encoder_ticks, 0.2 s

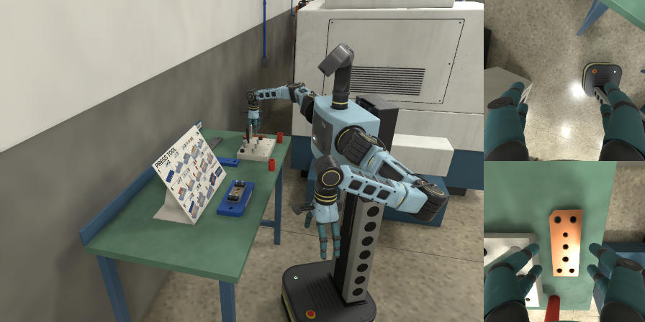R joints 100 101 -114 58 -84 78 -108, 244 -731 919, 0 1 -100, -42 -91 -1, 71, tips 19 -43 131, 19 43 131, -19 44 131, -19 -43 131. L joints 119 109 -98 119 -89 112 -79, 299 480 1081, 0 0 -100, 0 -100 0, 112, tips 19 66 131, 19 -66 131, -19 -66 131, -19 66 131. Torso joints 733. Base. Camera 635 1180 1738, -14 -87 -47, -98 17 -3
3185,3196,753,2709,1097,2931,818,71,19,-43,131,19,43,131,-19,44,131,-19,-43,131,3407,3291,935,3400,1040,3325,1144,112,19,66,131,19,-66,131,-19,-66,131,-19,66,131,733,0,0,2048

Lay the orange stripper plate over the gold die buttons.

3177,3193,732,2705,1112,2903,813,71,19,-44,131,19,44,131,-19,44,131,-19,-44,131,3407,3291,935,3401,1040,3325,1144,112,19,66,131,19,-66,131,-19,-66,131,-19,66,131,733,0,0,2048
